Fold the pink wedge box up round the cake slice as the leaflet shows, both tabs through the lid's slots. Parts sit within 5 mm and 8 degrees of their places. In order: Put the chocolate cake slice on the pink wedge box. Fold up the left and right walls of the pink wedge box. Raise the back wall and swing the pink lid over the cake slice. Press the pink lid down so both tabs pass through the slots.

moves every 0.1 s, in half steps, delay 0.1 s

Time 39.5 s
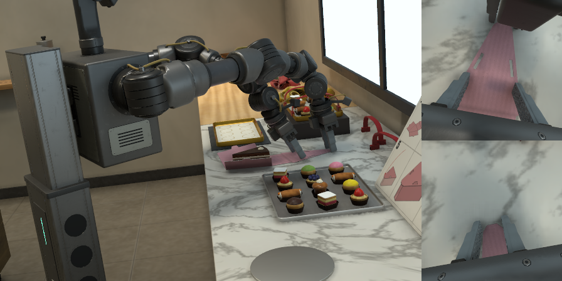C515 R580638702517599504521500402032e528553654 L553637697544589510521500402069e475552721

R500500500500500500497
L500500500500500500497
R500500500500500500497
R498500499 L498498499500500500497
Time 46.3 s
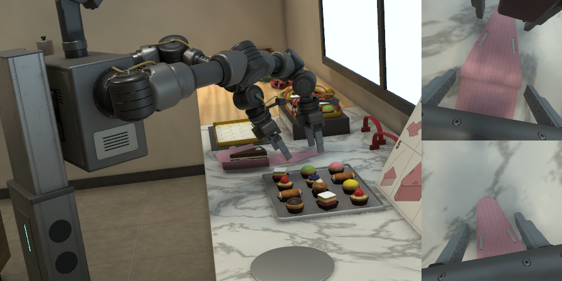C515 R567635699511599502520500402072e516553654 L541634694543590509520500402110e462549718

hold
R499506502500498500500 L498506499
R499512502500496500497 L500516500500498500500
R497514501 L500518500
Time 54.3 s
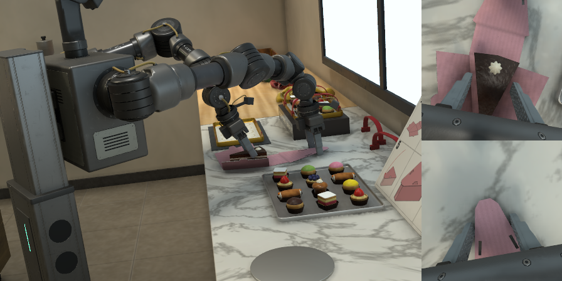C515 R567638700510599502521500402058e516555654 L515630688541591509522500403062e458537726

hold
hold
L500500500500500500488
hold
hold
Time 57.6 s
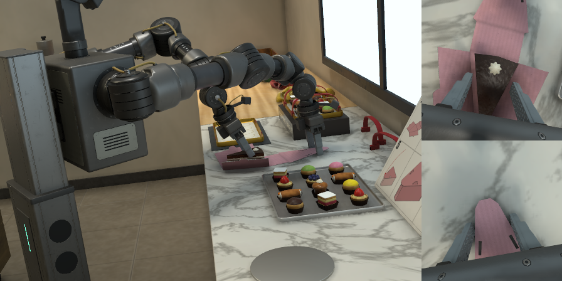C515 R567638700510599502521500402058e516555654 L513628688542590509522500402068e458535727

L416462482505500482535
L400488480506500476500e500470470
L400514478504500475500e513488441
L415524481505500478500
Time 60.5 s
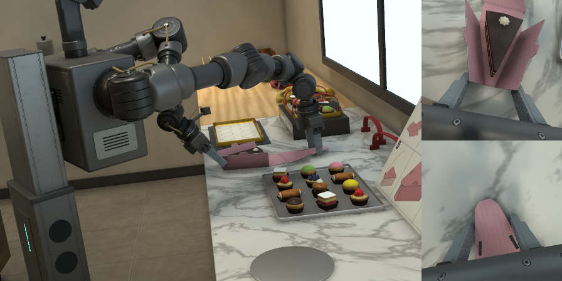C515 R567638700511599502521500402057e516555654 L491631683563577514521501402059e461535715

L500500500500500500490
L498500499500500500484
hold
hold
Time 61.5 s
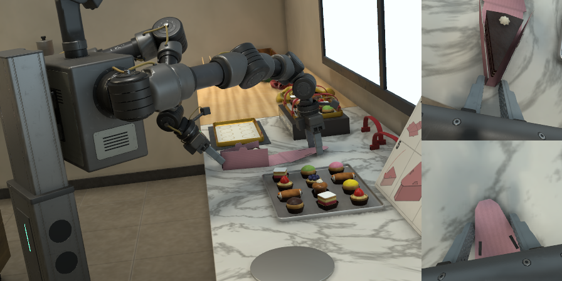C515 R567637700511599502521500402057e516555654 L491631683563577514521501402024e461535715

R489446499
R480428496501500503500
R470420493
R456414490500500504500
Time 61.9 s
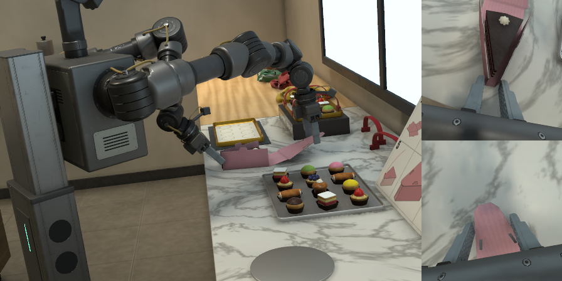C515 R565626699510599502520500402058e518547651 L491631683563577514521501402024e461535714

R443412487499500506500
R431418485e509418455
R420426484497500505500e500414454
R408440480497500505500e498422453
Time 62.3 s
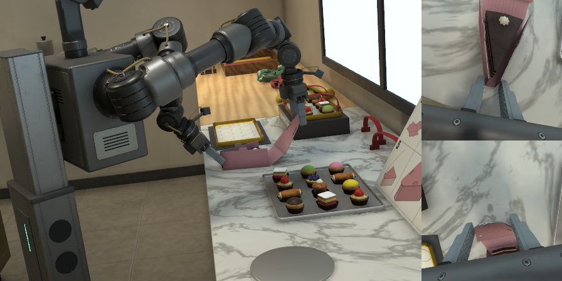C515 R555611697508600502520501402057e521531642 L491631683563577514521501402024e461535715

R402452479499500506500e496432457
R396468478499500506500e496446461
R392482478498500508497e498464470
R394498477499500506496e503482477
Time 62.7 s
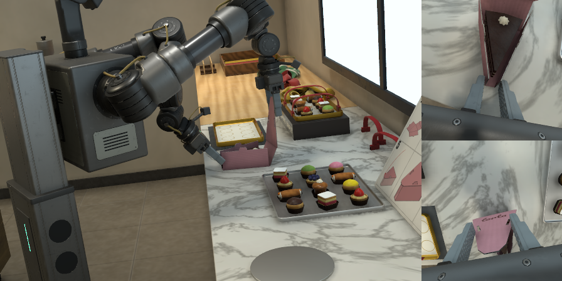C515 R534601693505600501520500402057e521517633 L491631683563577514521501402024e461535715

R402508479499500506500
R439510487498500504497
R475506496
R496502500499500502497
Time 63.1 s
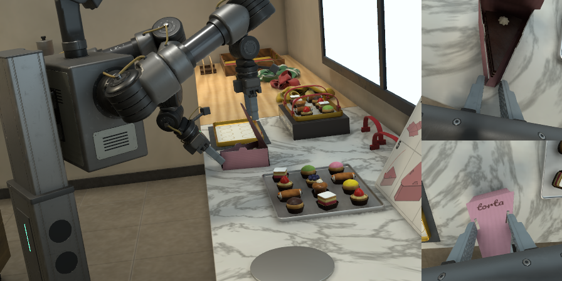C515 R518601689503600501520500402050e521515629 L491631683563577514521501402024e461535715

hold
R500500500500500500497
hold
R500500500500500500497
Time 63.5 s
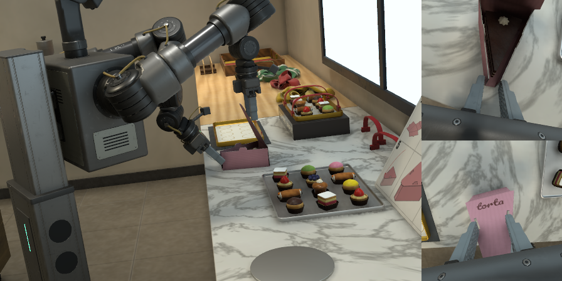C515 R518602689502600500520500402044e521515630 L491631683563577514521501402023e461535714

hold
R500500500500500500497
hold
R500500500500500500497
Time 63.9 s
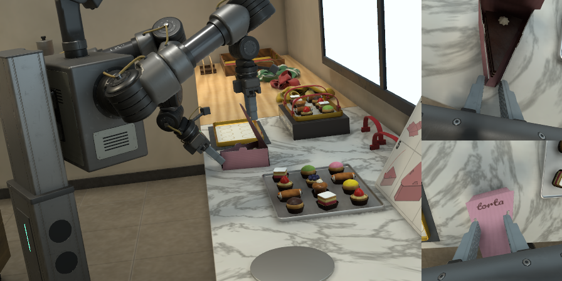C515 R518602689502600500520500402038e521515630 L491631683563577514521501402024e461535714

hold
R500500500500500500497
hold
R498500499500500500497
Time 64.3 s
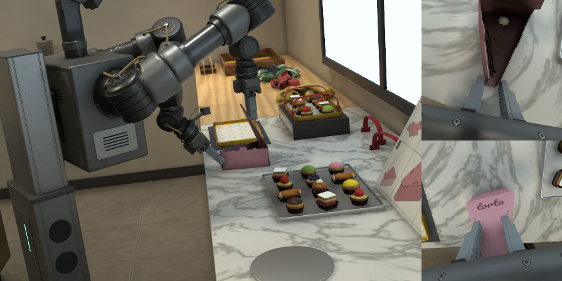C515 R518602689502600500520500402032e521515630 L491631683563577514521501402024e461535714

hold
R500500500500500500497
hold
R499500502500500500497
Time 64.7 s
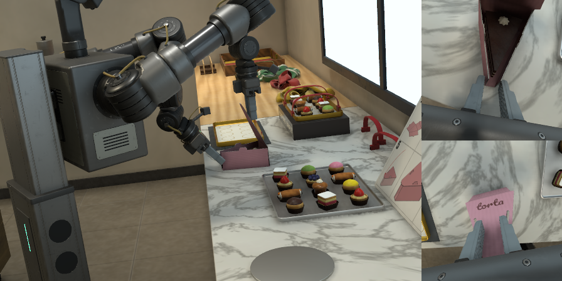C515 R518602689502600500520500402026e521515630 L491631683563577514521501402024e461535714

hold
R498498499500500500497
hold
R500500500500500500497
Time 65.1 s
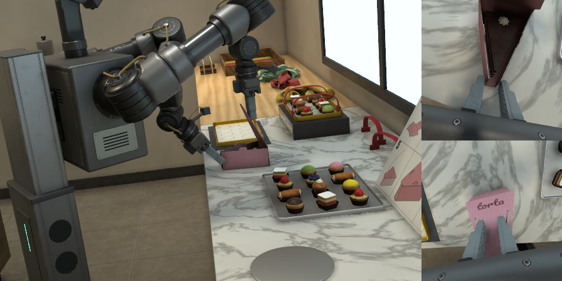C515 R518601689502600500520500402020e521515630 L491631683563577514521501402024e461535714

hold
R500500500500500500497
hold
R500500500500500500497
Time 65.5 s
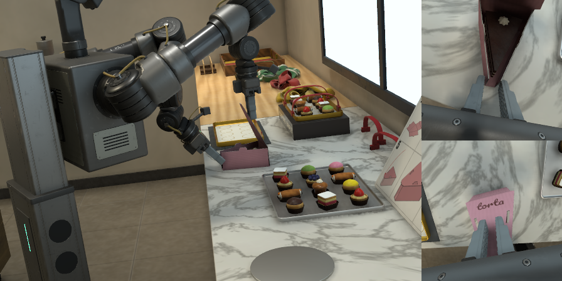C515 R518602689502600500520500402014e521515630 L491631683563577514521501402024e461535714

R500500500
R500500500500500500497
hold
R498500499500500500497
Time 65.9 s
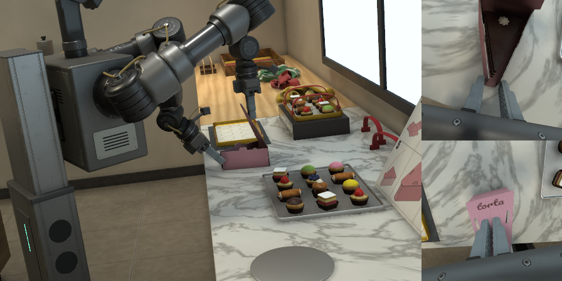C515 R518602689502600500520500402006e521515630 L491631683563577514521501402024e461535714

R488506498500500500494
R465518493499498502500 L498500499
R453530490 L498502499
R455536491
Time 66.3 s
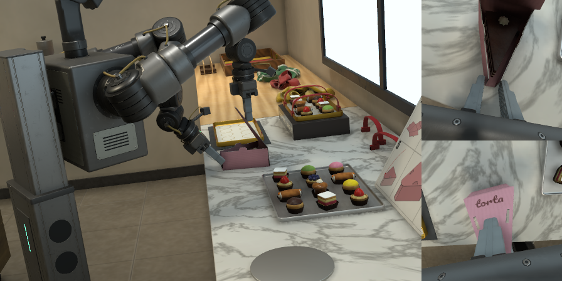C515 R516603689502600500521500402000e522516630 L491631683563577514521501402024e461535714

R464536494501500503500 L498502499
R472534494 L498502499
R480526496
R490514497499500502500
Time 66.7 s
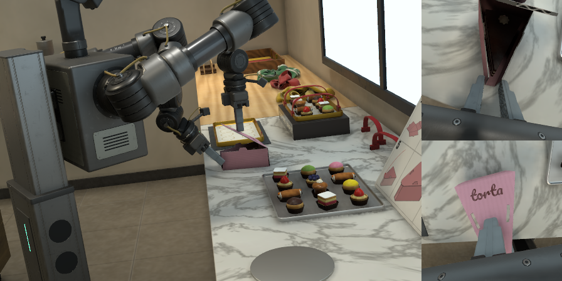C515 R508610687501600500521500402000e523520631 L491632683563576514521501402024e461535714

hold
R500500500
hold
R500500500
R496504498
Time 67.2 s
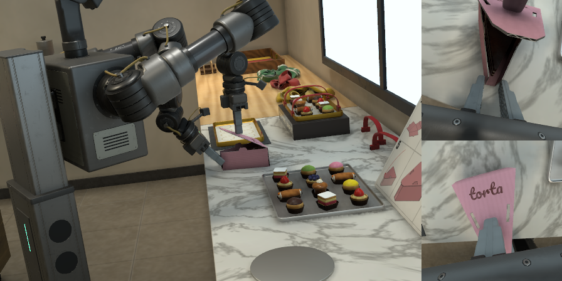C515 R507612687500600500521500402000e523521631 L491632683563577514521501402024e461536714

R491510495500498504500
R487518495498498508500
R486524497499500511500
R488526498497500510500
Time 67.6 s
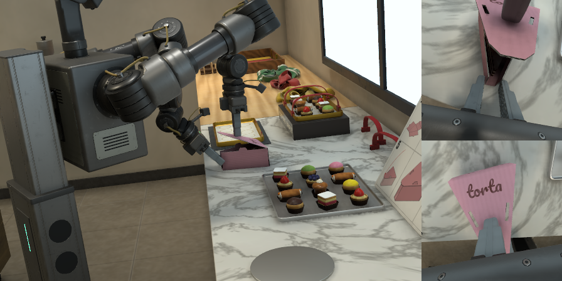C515 R505614686497600499522500402000e524523631 L491632683563577514521501402024e461536714

R492524498498500508500
R494516499
R496510500
hold
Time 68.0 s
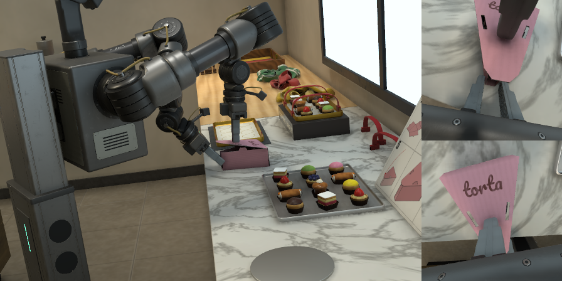C515 R504618686492600498522500402000e526527632 L491632683563577514521501402024e461536714

hold
hold
R500502500
R498506499
R496510498
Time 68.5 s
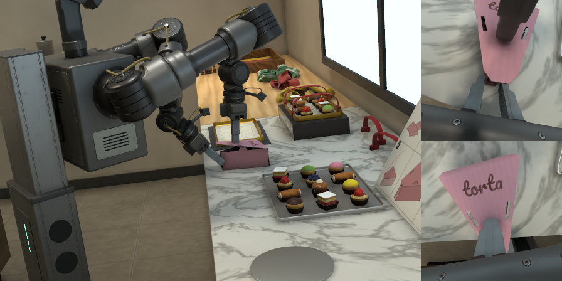C515 R503619686492600498522500402000e526527632 L491632683563577514521501402024e461536714

R496512498
R498512499
R498512499
R497514501
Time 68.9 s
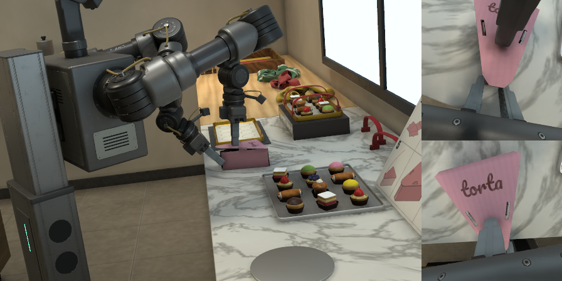C515 R503621686492600498522500402000e526529632 L491632683563577514521501402024e461536714

R498514499
R500512500
R500512500
R500500500
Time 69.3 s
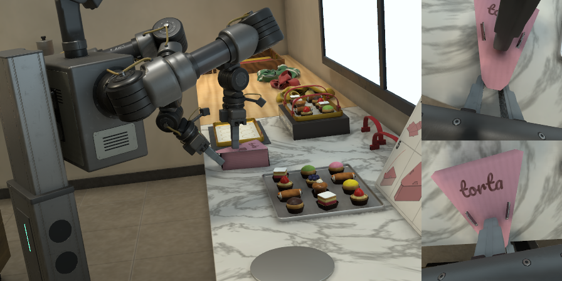C515 R503623686492600498522500402000e526531633 L491632683563577514521501402024e461536714

hold
hold
hold
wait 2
R500488500 L500500500500500500540
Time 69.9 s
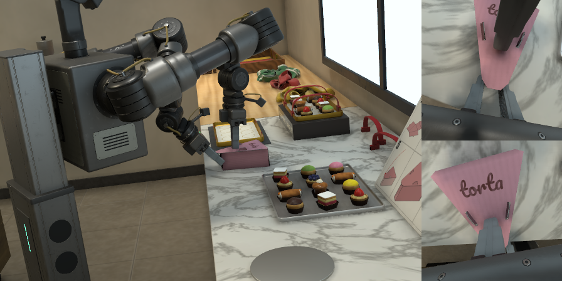C515 R503623686492600498522500402000e526531633 L491632683563577514521501402023e461536714

R501474498500500500540 L498498499500500500540
R505454496500500500540 L490488497500500500540
R507440490500500500540 L480474498499500502540
R514436478500500500540 L473452508498500512540
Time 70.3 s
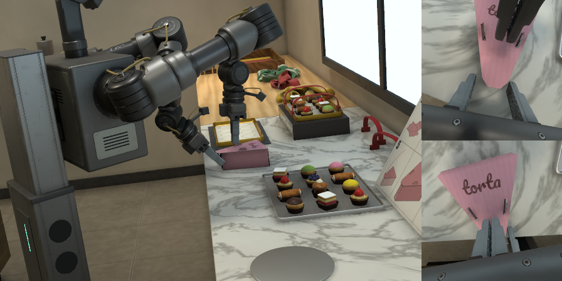C515 R503619685492600498522500402003e526528632 L490631683563577514521501402050e461535713

R523440467500500500540 L470434522495498522540
R529448463499500502540 L472426530493498530531
R528456465499500502540e498458453 L476430532492498532500
R520468472500500500540e493458467 L484446525493500526500
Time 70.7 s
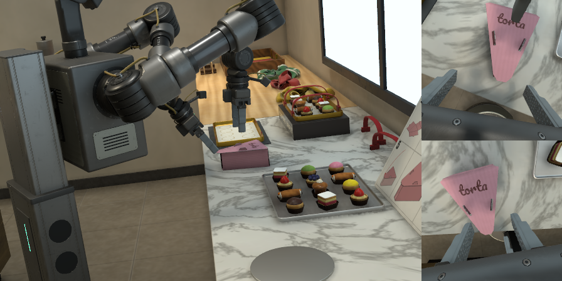C515 R508606679492600498522500402067e527520623 L484618687550586512522501402110e455523724

R512478482500500500535e491466479 L489464517495500518500
R505488491 L493484508
hold
hold
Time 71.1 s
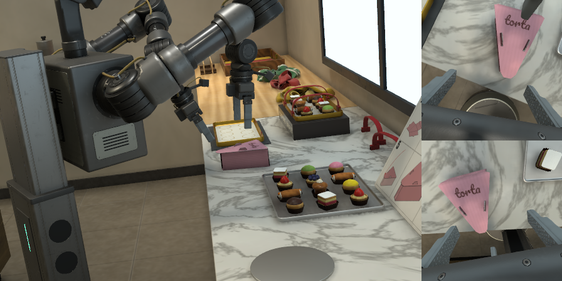C515 R510602676492600498522500402110e525514618 L482612690541591509522500402110e449517734

L500500500
hold
hold
hold
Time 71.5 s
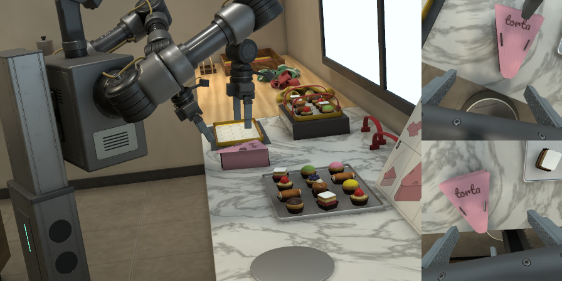C515 R510602676491600498522500402110e525514618 L482612690541591509522500402110e449517734

hold
hold
hold
hold
